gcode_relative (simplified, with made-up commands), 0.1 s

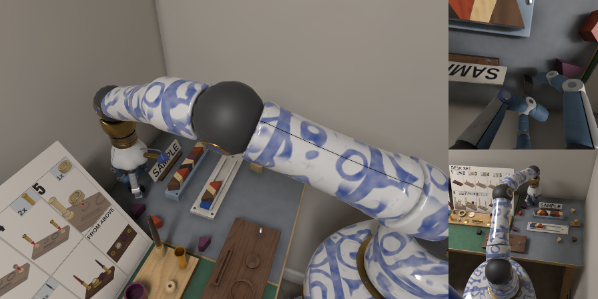R 630 -226 25, 1 0 -100, 65 76 0, 49, tips 0 28 102, 30 17 146, -30 17 146. Base. Camera 348 259 606, 8 -73 -67, -100 -9 -2

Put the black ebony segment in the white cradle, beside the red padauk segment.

G91 G1 X0.0 Y0.0 Z0.0 A0.0 B0.0 C0.0 S40.7
M100 (index) -7.9 -5.0 -0.1
M100 (middle) 8.5 -5.2 -0.1
